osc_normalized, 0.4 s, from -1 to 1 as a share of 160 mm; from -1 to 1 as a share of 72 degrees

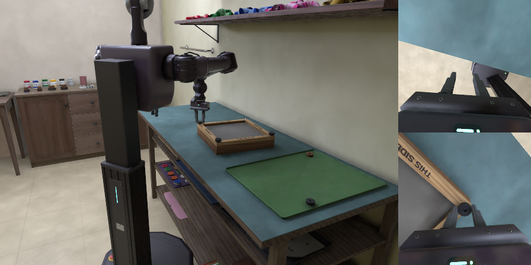R 517 -52 92, 0 0 -100, -11 99 0, 32. L 434 233 118, 0 0 -100, -44 -90 0, 40. Base. Camera -944 -840 608, 83 45 -34, 48 -88 0

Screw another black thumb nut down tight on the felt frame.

[0.001, -0.002, -0.001, -0.001, -0.001, -0.629, 0.50, 0.000, 0.000, 0.000, 0.000, 0.000, 0.000, 0.27, 0.000, 0.000, 0.000]
